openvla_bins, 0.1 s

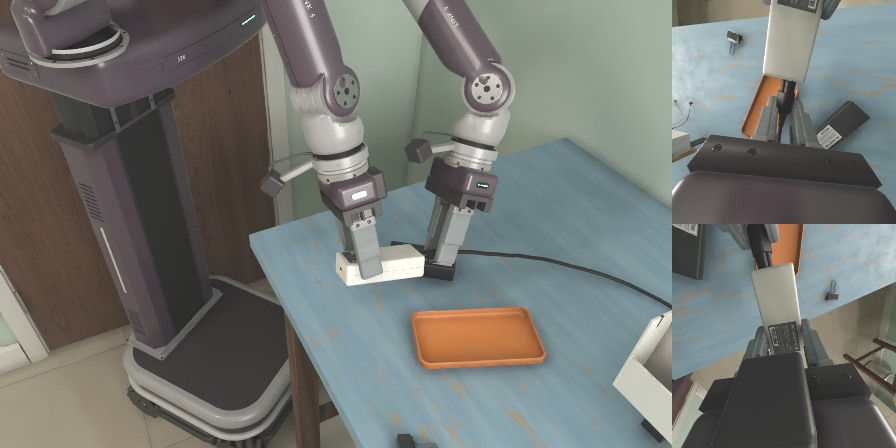R 35 46 721, 21 89 41, 31 34 -89, 47. L 146 36 766, -23 94 26, -32 -33 89, 21. Camera 666, 0 -75 -66

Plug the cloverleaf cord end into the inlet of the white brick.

128 128 128 128 128 128 102 126 128 127 128 128 128 0
